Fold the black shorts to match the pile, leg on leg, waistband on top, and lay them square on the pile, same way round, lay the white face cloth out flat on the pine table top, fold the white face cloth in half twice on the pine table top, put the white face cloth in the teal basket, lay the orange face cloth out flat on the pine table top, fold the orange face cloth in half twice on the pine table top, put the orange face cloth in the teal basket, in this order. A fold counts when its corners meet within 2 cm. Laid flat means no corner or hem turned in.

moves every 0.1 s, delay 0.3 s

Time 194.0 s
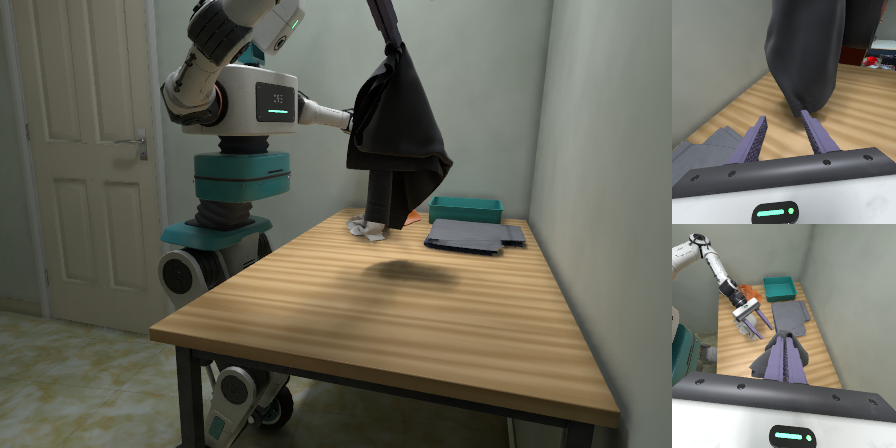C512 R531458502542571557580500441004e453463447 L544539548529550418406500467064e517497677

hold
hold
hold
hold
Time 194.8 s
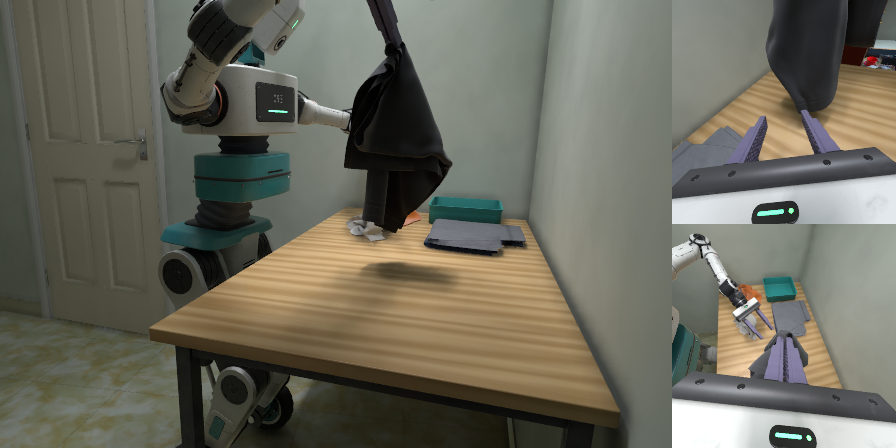C512 R531458502542571557580500441004e453463447 L544539548529550418406500467064e517497677

hold
hold
hold
hold
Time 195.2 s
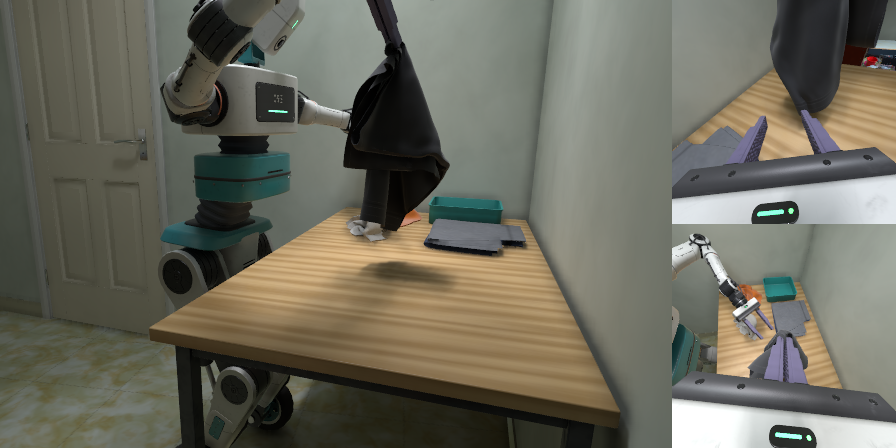C512 R531458502542571557581500441004e453463447 L543539548529550418406500467064e517497677

hold
hold
hold
hold
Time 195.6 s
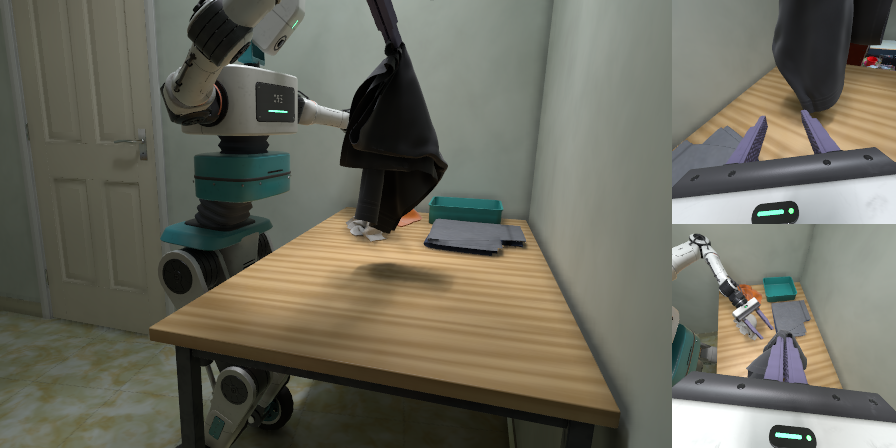C512 R531458502542571557581500441004e453463447 L543539548529550418406500467064e517497677

hold
hold
hold
hold
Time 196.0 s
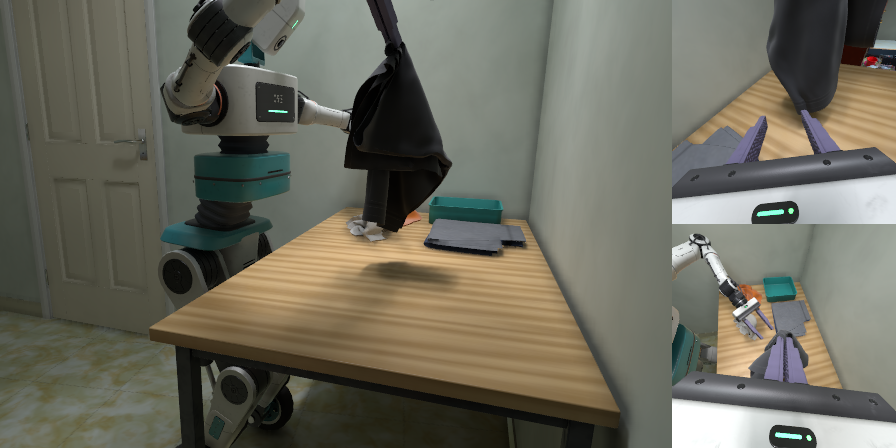C512 R531458502542571557580500441004e453463447 L544539548529550418406500467064e517497677

hold
hold
hold
hold
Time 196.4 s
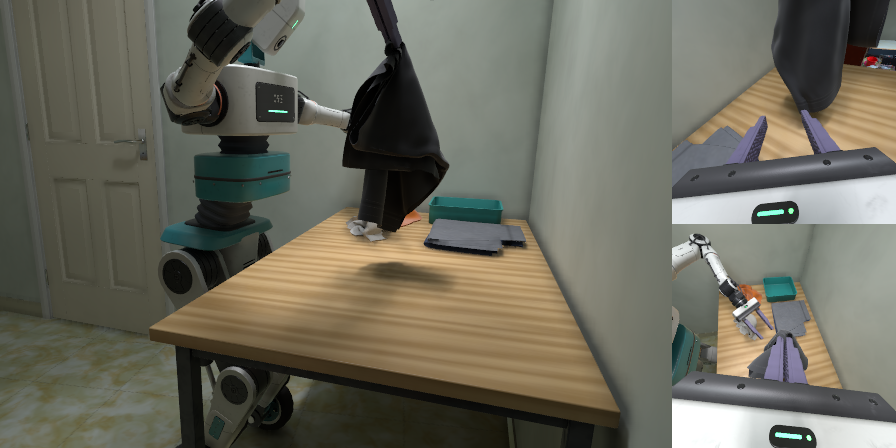C512 R531458502542571557581500441004e453463447 L544539548529550418406500467064e517497677

hold
hold
hold
hold
